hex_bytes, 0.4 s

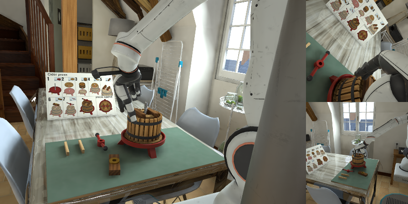R -77 255 782, 26 96 13, -37 -2 93, 123, tips 21 -6 177, 33 136 181, 9 140 178, -14 57 94, -30 56 84. Base. Camera 463, 2 25 97, 100 -9 0

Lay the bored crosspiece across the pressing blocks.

AEC592A478379ED92A1AD80081F8038028148057FF7F1800800800800800800800800800800
